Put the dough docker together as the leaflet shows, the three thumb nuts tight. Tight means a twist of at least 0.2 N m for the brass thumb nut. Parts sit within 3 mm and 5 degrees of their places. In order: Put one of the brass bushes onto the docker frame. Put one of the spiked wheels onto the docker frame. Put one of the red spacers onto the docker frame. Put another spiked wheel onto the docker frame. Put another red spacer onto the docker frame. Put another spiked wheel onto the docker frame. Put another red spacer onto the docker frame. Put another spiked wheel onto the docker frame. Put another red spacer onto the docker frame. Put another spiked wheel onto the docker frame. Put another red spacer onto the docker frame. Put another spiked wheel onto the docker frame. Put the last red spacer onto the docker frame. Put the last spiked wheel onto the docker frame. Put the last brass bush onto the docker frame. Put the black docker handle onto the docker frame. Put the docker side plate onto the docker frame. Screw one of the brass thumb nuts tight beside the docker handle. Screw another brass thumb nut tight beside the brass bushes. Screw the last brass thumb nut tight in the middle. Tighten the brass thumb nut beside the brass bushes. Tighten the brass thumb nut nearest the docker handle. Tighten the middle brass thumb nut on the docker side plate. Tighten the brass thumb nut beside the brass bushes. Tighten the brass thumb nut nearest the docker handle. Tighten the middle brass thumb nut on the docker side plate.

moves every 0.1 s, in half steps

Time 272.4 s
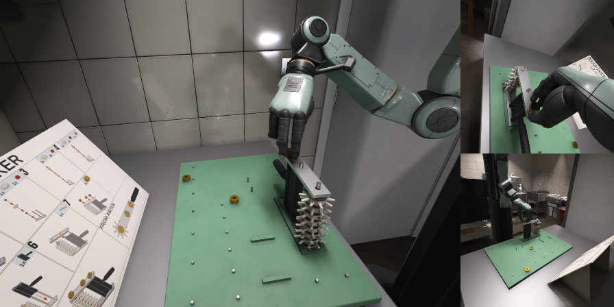C527 R537555368501600500447501415020t519535649i531574650m508574650r487549580e620540377

R500500500500516500500t501512497i499494498m500497498r500500496
R500500500500530500500
R500500500500548500500m500496498r500500496
R500500500500564502500t502510497r500500497
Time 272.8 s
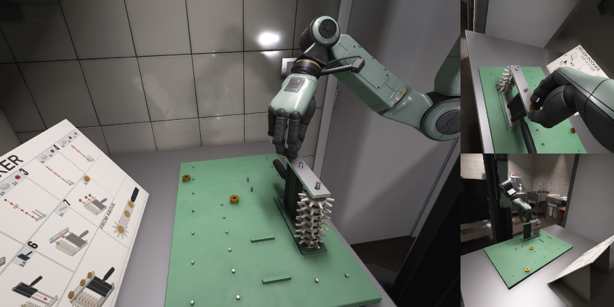C527 R537555368501600500429501429017t519537649i531573650m508574650r487549576e626541375

R500500500502572502500t502512497i499494498m500495498r500500497
R502500500502572502500t502513497i499493498m500494498r500500497
R500500500500572502500r500501497
R500500500500570500500r500501497
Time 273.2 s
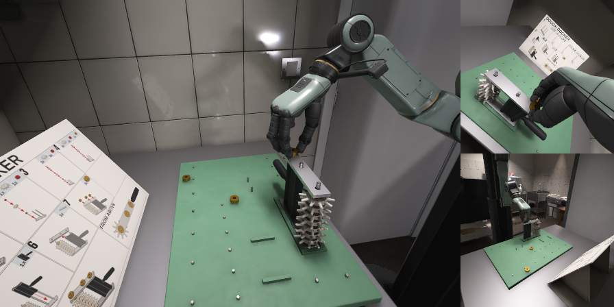C527 R537555368501600500405501470017t519538649i531573650m508574650r487549572e638542372

R500500500500570500500r500501497
R498500500502570502500i498492498r500501497
R500500500502570500500
R500500500500572500500
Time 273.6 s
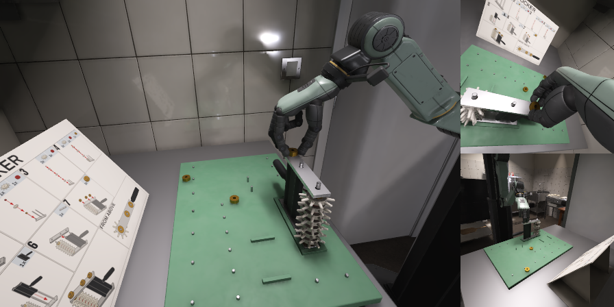C527 R537555367500600500403500523017t519538649i531573650m508574650r487550568e640542372

R498500500500572500500r500501499
R498500500502572500500
R500500500502564500500
R500500500500550500500
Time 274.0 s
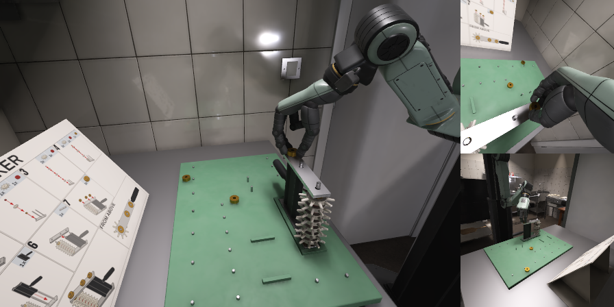C527 R537555367500600500432499574017t519537649i531573650m508574650r487551567e631542369

R500500500500530498500
hold
Rt503513496
hold
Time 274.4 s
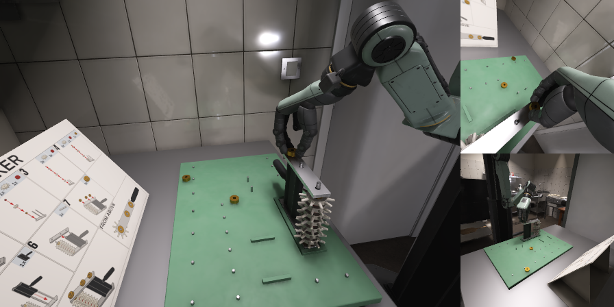C527 R537555367500600500443500582017t519538649i531573650m508574650r487551567e628542368

Ri499493498
Rt501506499i499496499m500497499
Rt499500500i499500500m500501500
Rt499499500i500501500
R500500500500498500500m500501500
R500500500500496500500t500499500i500501500m500501500
